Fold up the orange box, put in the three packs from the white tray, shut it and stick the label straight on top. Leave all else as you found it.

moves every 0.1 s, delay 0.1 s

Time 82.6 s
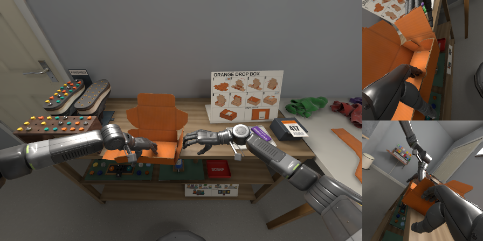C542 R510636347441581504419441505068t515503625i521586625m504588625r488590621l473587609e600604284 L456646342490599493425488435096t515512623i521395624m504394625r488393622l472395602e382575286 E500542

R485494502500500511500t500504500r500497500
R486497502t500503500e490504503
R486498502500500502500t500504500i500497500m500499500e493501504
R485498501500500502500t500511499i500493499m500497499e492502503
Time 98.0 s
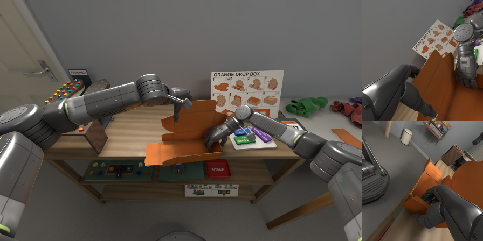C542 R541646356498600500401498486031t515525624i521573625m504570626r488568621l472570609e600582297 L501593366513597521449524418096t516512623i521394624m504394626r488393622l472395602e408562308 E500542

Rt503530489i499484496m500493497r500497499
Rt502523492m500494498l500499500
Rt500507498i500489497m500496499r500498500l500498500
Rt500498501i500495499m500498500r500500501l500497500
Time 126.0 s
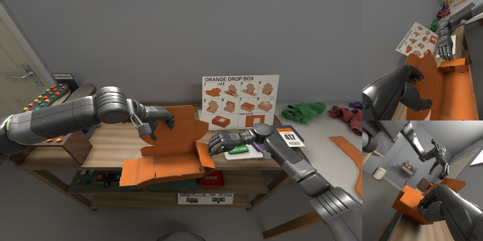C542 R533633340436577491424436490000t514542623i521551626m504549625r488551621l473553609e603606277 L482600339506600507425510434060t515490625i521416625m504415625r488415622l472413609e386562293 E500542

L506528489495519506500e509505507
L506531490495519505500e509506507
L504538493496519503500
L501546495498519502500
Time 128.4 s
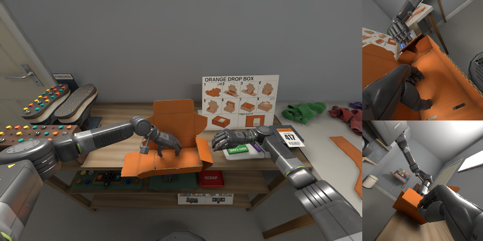C542 R538634346424564490436423491000t514542623i521551626m504549625r488551621l473553609e596607282 L484647347498600499401498486060t515491625i521416625m504415625r488415622l472413609e401582299 E500542

hold
R499500497500501500500t500501500i500498500m500501500r500501500l500501500 L499500496500502500500
R499502492500504500500t500498500i500502500m500504500r500503500l500503500 L497501491500504500500
R497502491500504500500t500495500i500505500m500507500r500506500l500506500 L497503490500504500500
R496501493t500494501i500509501r500506500l500506500 L498506493
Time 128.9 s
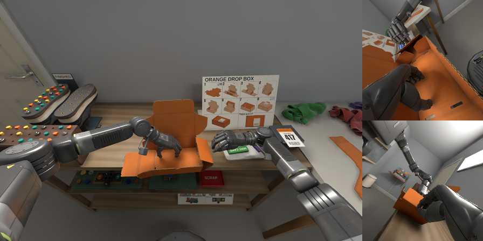C542 R537635344424564492436424493000t514541624i521552626m504552625r488553621l473555609e597608280 L483647345498600499401498490060t515491625i521416625m504415625r488415622l472413609e401583299 E500542

R493500498500501500500i500505500m500504500 L499508498
R491501499 L499511499i500499500
R490500499t501500500i500499499 L498512499
R489497499500500499500
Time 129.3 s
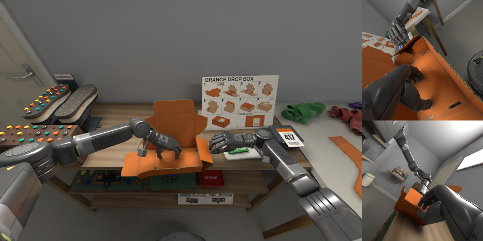C542 R535635344424564493436424494007t514536624i521558626m504557625r488558621l473560609e597610279 L484648345500600500400500491059t515491625i521418625m504417625r488415622l472413609e400584299 E500542

R489496499500500498500
R488495499500500497500e504497500 Li500497501
R487495499500500497500m500501501 Li500496501
R486495499500500496500 Lm499497501
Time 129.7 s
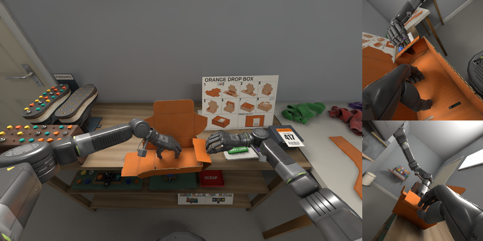C542 R531634344426567493434425494006t515536624i521558625m504557625r488558621l473560609e598610279 L484648345500600500400500491059t515491624i521418625m504417625r488415622l472413609e400584299 E500542

R486496499500500496500 Li500495500
R486497500500500496500
R489499500
Li500495500
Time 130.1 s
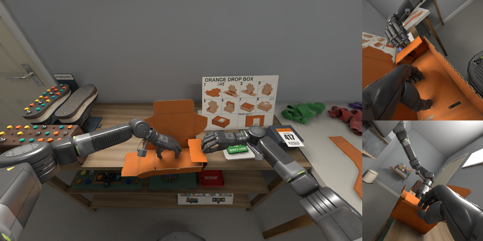C542 R526632343429570494430429494006t515537624i521558625m504558626r488558621l473560609e598609279 L484648346500600500400500490059t515491624i521417625m504416625r488415622l472413609e400584299 E500542

Li500494500m499497501
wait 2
Rt500499501m500499500 L500500501500500500500
Li500493501m499497502
Rm500498500 Li500497501
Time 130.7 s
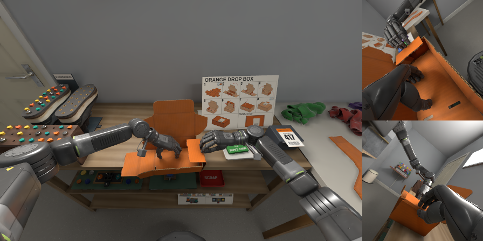C542 R525632343429570494430429494006t515537624i521558625m504559626r488558621l473560609e598609279 L483648345501600500400501491062t515490624i521413625m503415625r488415622l472413609e400584299 E500542

Rm500498499 Li500503500m500499501
Rm500497499 Li500505499m500499500
Rt500498500 Lm501499500
Rm501497499 L500499499500500500500
hold
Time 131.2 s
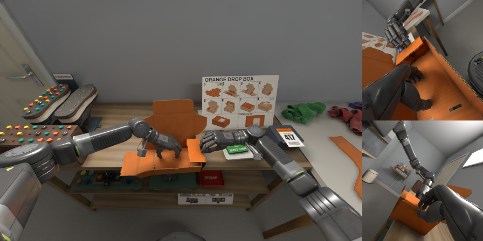C542 R525632343429570494430429494006t515537625i521558625m504558626r488558621l473560609e598609279 L484648345501600501400501491061t515491625i521415625m504415626r488415622l472413609e400584298 E500542

R499500499
Lm500501500
Rt499500500m500498499 Lt500501500i500499501m500499500r500499500l500498500
R498500499500500499500 Lt500507500i500493500m500493499r500493500l500494499
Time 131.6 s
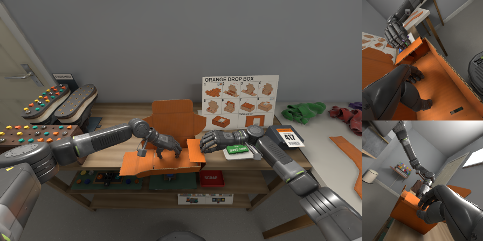C542 R525632343429570494430429494007t515535625i521558625m505557625r488558621l473560609e598609278 L484648345501600500400501491061t515491625i521416625m504415626r488415622l472413609e400584298 E500542

R496500499500500498500m499499499 Lt500513500i500488500m500488499r500488500l500491497
R494499499501500497500t500501500m499501500 L499499499499500502500t500516500i500484500m500485500r500487500l500488495
R494498499501500497500 L498498497499500503500t500515498m500486500r500489500l500489494
R496498499 L498492497i500492498r500492500l499491495
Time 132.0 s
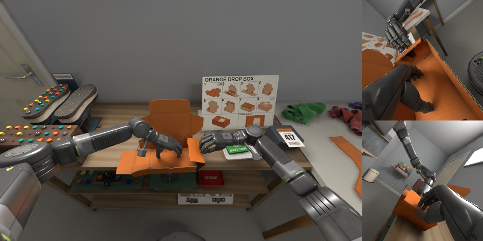C542 R523633343431572494428431494007t515535625i521558625m504556624r488558621l473560609e598609279 L484648345500600500400500491086t515503625i521402626m504403625r488403622l473405607e400584298 E500542

Rm500501501 L498484498i500497499m500495500r500493500
L499469500
L499454500500499500500
L498447500501494499500
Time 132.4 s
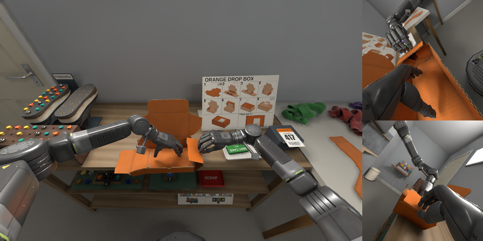C542 R523633343432573494427432493007t515535625i521558625m504557625r488558621l473560609e598609279 L483642344498600499400498491096t515512623i521395625m504393626r487393622l473399604e399581299 E500542

L496447501501487498500e484474497
L494455501502482497500e483476494
L493458503502479497500
L493463502502479497500
